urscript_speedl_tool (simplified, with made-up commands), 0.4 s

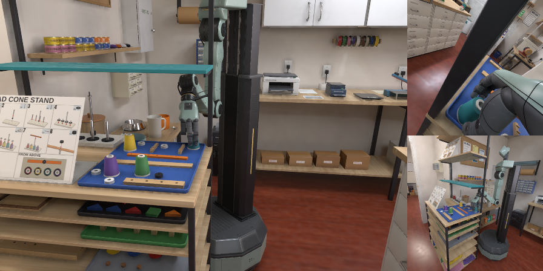R -42 420 1261, 3 100 0, -1 0 -100, 56, tips 20 18 149, 31 94 151, 8 94 150, -14 49 80. Base. Camera 1327, 0 31 95, 100 0 0

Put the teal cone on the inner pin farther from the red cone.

speedl(in_tool([0.000, 0.000, 0.000, 0.00, 0.00, 0.00]), a=5)
rq_move(156)
set_thumb([0.000, 0.014, 0.000])
set_index([0.000, -0.014, 0.000])
set_middle([0.000, -0.011, 0.000])
set_ring([0.000, 0.000, 0.000])
set_base([0.000, 0.000, 0.000])
